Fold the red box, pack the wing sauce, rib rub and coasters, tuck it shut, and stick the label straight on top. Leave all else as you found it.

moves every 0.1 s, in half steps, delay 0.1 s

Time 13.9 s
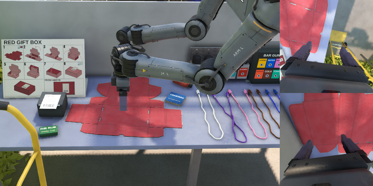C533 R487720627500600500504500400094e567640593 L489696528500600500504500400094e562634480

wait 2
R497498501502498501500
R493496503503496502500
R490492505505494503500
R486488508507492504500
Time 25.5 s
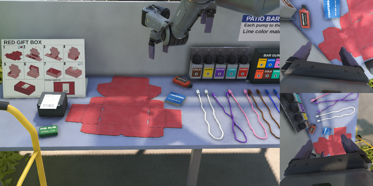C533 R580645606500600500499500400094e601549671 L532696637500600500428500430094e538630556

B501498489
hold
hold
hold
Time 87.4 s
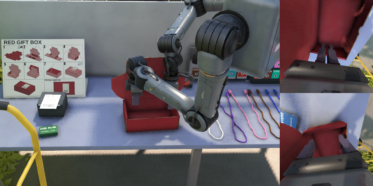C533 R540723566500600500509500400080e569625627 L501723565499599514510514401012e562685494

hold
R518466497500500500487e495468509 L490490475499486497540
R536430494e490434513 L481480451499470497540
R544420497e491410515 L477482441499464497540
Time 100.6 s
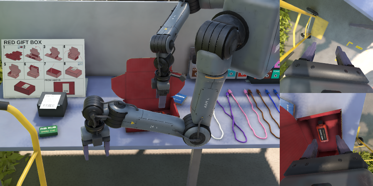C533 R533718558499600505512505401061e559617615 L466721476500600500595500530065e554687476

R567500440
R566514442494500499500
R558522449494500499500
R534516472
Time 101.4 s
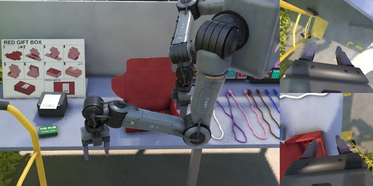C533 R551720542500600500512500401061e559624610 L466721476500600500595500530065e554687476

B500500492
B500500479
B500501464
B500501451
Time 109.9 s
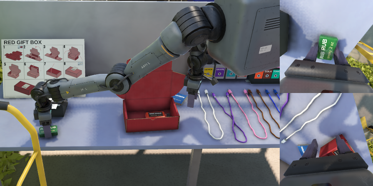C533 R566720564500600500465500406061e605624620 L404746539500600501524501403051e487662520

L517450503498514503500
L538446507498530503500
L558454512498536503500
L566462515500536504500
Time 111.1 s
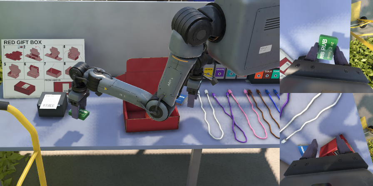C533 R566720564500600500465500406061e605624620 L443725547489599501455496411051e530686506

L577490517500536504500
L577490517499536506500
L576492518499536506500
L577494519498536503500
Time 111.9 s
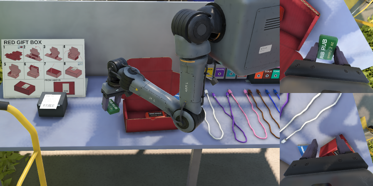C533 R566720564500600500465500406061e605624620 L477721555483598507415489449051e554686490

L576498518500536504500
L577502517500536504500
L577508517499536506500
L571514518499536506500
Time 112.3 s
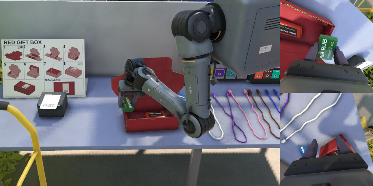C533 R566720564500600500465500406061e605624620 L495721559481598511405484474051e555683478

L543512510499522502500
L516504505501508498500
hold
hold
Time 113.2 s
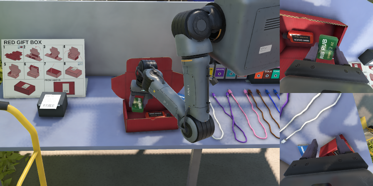C533 R566720564500600500465500406061e605624620 L503723560481597514402483488051e555682474

L498498499
hold
hold
L498522499492498490500
L498544499484498481500
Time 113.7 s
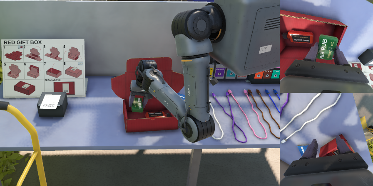C533 R566720564500600500465500406061e605624620 L502725560484598511402485488051e557682477

L502550504484500476500
L502550501486500477500
L501560498490498486500
L500564500494500494500
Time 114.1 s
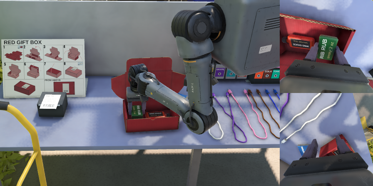C533 R566720565500600500465500406061e605624620 L503737561500600501401500488051e559685490

L499552497498500499500
L500536500
L500518500
hold
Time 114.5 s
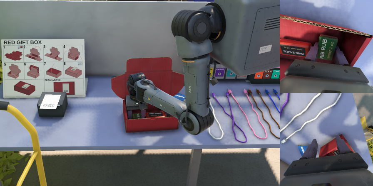C533 R566720564500600500465500406061e605624620 L503746560500600500401500488051e557685489

hold
L500500500500500500510
L500500500500500500509
hold
hold
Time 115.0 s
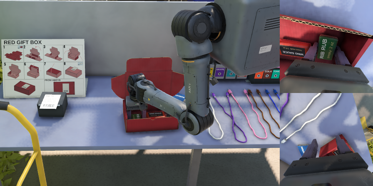C533 R566720564500600500465500406061e605624620 L502746560500600500401500488061e557685489

hold
hold
L500496500
L500476500
L500452500502500501500
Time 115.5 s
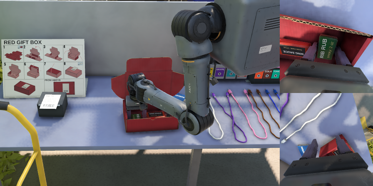C533 R566720564500600500465500406061e605624620 L502744560500600500401500488060e558685489

L501438498507500507500
L500430496513502513500
L500428493515502514500
L500432496515500514500
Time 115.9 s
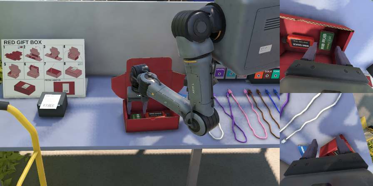C533 R566720564500600500465500406061e605624620 L502728559492599509401493488060e563683485

L500458500509500508500
hold
L500500500
hold
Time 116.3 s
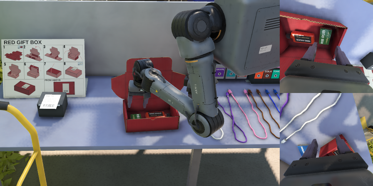C533 R566720564500600500465500406061e605624620 L502723559489599513401490488060e565682483

hold
R500494500e500494500 L500494500e491494492
R500482500e500482500 L499484502e491482492
R500470500e500470500 L500472500e498470496
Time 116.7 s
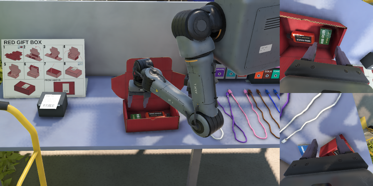C533 R566718564500600500465500406061e605622620 L502721559489599513401490488060e564681482

R500462500e500462500 L500460500e502462501
R500452500e500456500 L500452500e502460504
R500450500e499454502 L499450502e502460504
R499456502e500458500 L500456500e500460500
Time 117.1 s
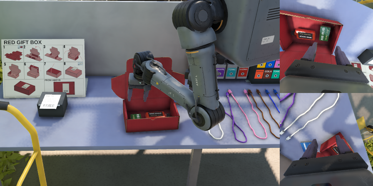C533 R566708564500600500465500406061e605613620 L502711559489599513401490488060e564672483

R500460500e500460500 L500460500e500460500
R501460498e500460500 L500460500e500460500
R500460500e500460500 L500460500e500460500
R500460500e500460500 L500460500e500460500
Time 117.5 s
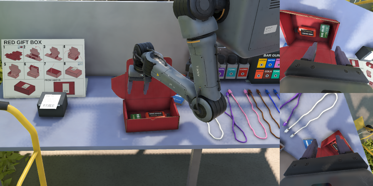C533 R566699564500600500465500406061e605604621 L502702559489599513401490488060e564663483

R500460500e500460500 L500460500e500460500
R500460500e500460500 L500460500e500460500
R500460500e500460500 L500460500e501460498
R500462500e500462500 L500462500e501460498
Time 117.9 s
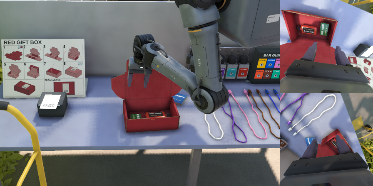C533 R566690564500600500465500406061e605595621 L502693559489599513401490488060e564654483

R500462500e500462500 L500462500e501460498
R500462500e500462500 L500462500e500460500
R500462500e500460500 L500462500e500460500
R500464500e498462499 L500464500e499460497
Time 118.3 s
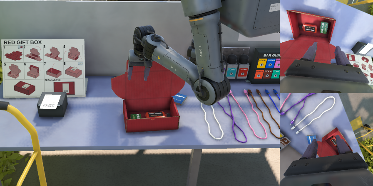C533 R566681564500600500465500406061e605586621 L502684559489599513401490488060e564645483

R500472500e499466497 L500472500e497460493
R500484500e499480497 L500484500e498472496
Le501490498
hold
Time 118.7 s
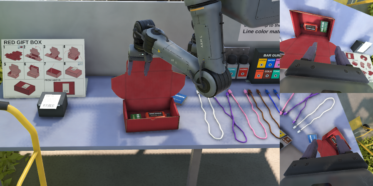C533 R566678564500600500465500406061e605581620 L502680559489599513401490488060e564639482

hold
hold
hold
R499500497
R497500493499500502500
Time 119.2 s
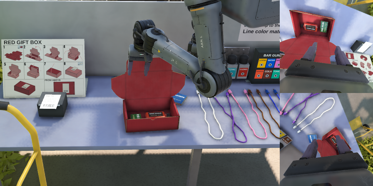C533 R566677564500600500465500406061e605582620 L502680559489599513401490488060e564639482

R493500481494498506500
R485500467489496510500e512520503
R478500451484494514500e518532502
R471498440481494519500e522540499
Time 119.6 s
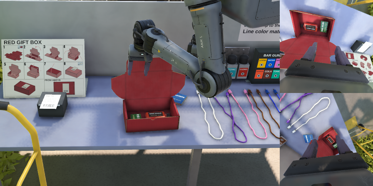C533 R563678557493599492468491406061e607586620 L502680559489599513401490488060e564639482

R465494431479496522500e527548498
R458486427479496527500e532556494
R452478426478498531500e540564492
R447470430476504535500e547568489
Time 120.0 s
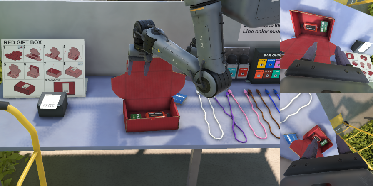C533 R554675541474594476475470408061e613598619 L502680559489599513401490488060e564639482

R445462440478508536500e553570486
R445456456482514536500e559574477
R449454473486520534500e566576470
R455458493491526530500e571574461
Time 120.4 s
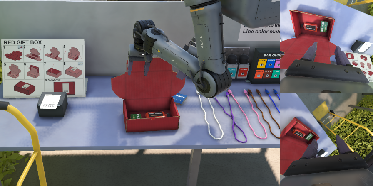C533 R542666531448580469476451416061e626614614 L502680559489599513401490488060e564640482

R463464517497530524500e577572456
R477476537499534516500e580568451
R496490552502538508500e585562446
R515504563506540499500e587554443
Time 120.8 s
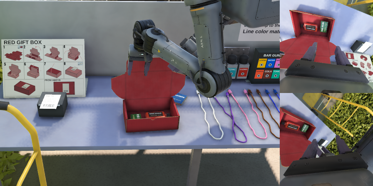C533 R537660539433572484462447424061e643629603 L502680559489599513401490488060e564639482

R535518569506538490500e586544440
R557534568506536483500e586536440
R576544563506532475500e582526443
R591548554503528469500e577516444
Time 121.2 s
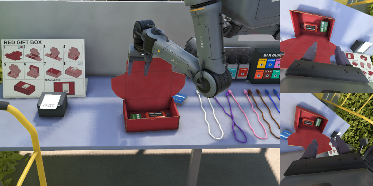C533 R549667553441581504437457436061e662638588 L503680559489599513401490488060e564640482

R600550543500524465500e571508445
R609550529500520462500e566502449
R613548518495516462500e563498454
R610542509494512464500e558494458
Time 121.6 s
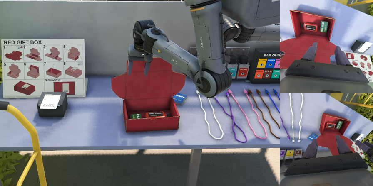C533 R572678560467594510418477447061e678639575 L502680559489599513401490488060e564639482

R607536498492510464500e551492463
R595526495491508469500e544490471
R581520491491506476500e536490475
R567514490492504479500e530490481
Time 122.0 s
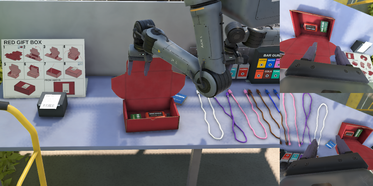C533 R594685559490599504412493453061e689636567 L502680559489599513401490488060e564640482

R553508490493502484500
R536506492496502488500
R521504496
R506502499499500497500
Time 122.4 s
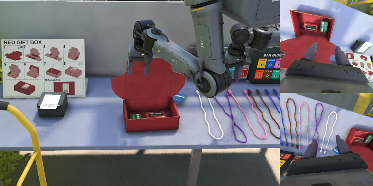C533 R603686557499600501411500455061e693635564 L502680559489599513401490488060e564639482

R501500498
hold
hold
B500500501
B500500507
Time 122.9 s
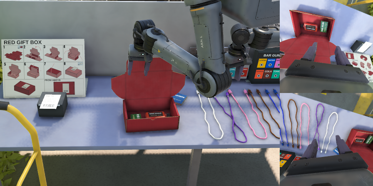C533 R603686557500600500411500455061e693635564 L502680559489599513401490488060e564639482

B500500519
B500500532
B499500544
B499500554
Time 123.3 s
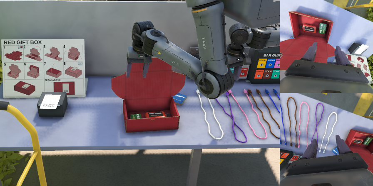C533 R600686557500600500414500448061e688635572 L500680552488599512402490481060e567639479

R500500500 B499500562
B499501568
B499501573
L499500497499500502500 B500500573
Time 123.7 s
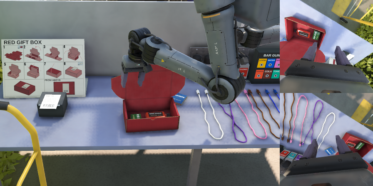C533 R593686555500600500426500432061e676635588 L496680530486599509408490462060e577639471

L500500500 B500500572
B499500568
B499500561
B499500552
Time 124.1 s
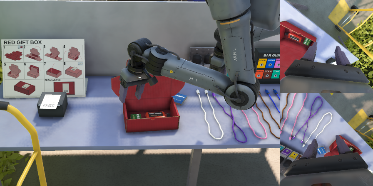C533 R586686551500600500443500418061e660635601 L496680506483598505419489443060e588639465

B500501542
B500501530
B500500517
hold
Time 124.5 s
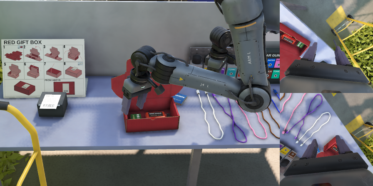C533 R582686549500600500453500412061e652635606 L498680493483598503426489434060e593639464

hold
L500500500
hold
hold
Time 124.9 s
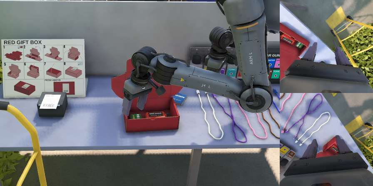C533 R582686549500600500453500412061e652635606 L499680493483598503426489434060e593639463

R487520537500500500533
R475538574500498500500
R478538578500486500500
R481532566500472500500
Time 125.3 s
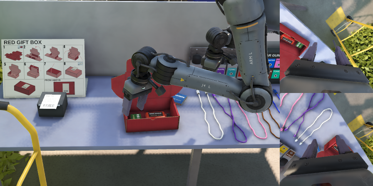C533 R579691559500600500455500411062e660634598 L499680493483598503426489434060e593639463

R482526559502466501500
R482524559502462501500
R483524558502462501500
R483526555502464501500
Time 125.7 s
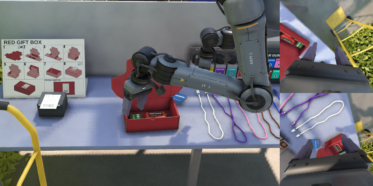C533 R575697572500600500480500402094e664635584 L499680493483598503426489434060e593639463

R481524557502462501500
R483524555500462500500
R484526553500462500500
R482528552500464500500
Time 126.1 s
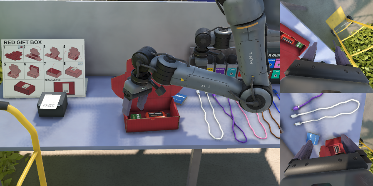C533 R572703584500600499509500400094e660637572 L499680493483598503426489434060e593639463

R478530550502464501500
R477532549502462501500
R476534546501462498500
R477538542500464500500
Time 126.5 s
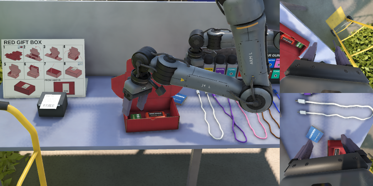C533 R567710595500600500537500407094e651640570 L499680493483598503426489434060e593639463

R475542536502464501500
R477546533502464501500
R474548531500462500500
R474550526500462500500
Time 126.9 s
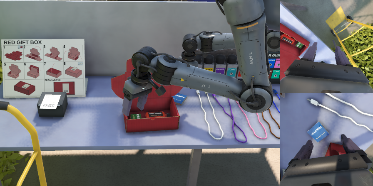C533 R561720603500600500562500422094e643642576 L499680493483598503426489434060e593639463

R473550521500464500500
R476552516500464500500
R475554513500462500500
R479552511500466500500
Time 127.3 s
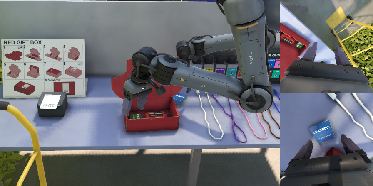C533 R556732608500600500582500443094e634643586 L499680493483598503426489434060e593639463

R487532506501480503500
R497510501
R503500499500500500500
R500498500
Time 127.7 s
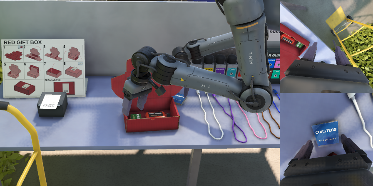C533 R554738609500600500589500454094e632643589 L499680493483598503426489434060e593639463

R498498499500500500500
hold
hold
hold
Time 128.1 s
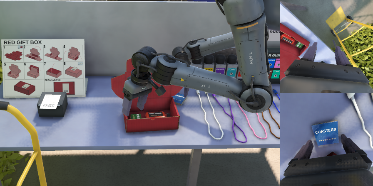C533 R553737609500600500589500454094e632643589 L499680493483598503426489434060e593639463

R506520506
R510536511
R506534509
R502526504
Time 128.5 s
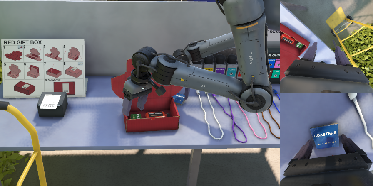C533 R555743610500600500589500454094e630643591 L499680493483598503426489434060e593639463

R500522500
R500520500
R500512500
hold
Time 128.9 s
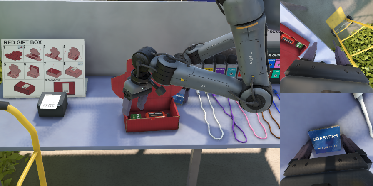C533 R555747610500600500589500454094e628643592 L499680493483598503426489434060e593639463

hold
R500500500
R500500500500502500497
hold
R500500500500500500500
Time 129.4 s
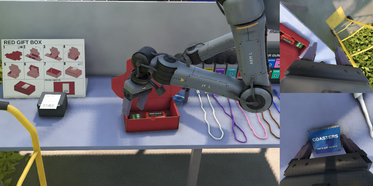C533 R555747610500600500588500453094e628643592 L499680493483598503426489434060e593639463

hold
R500500500500500500496
hold
R500500500500500500497
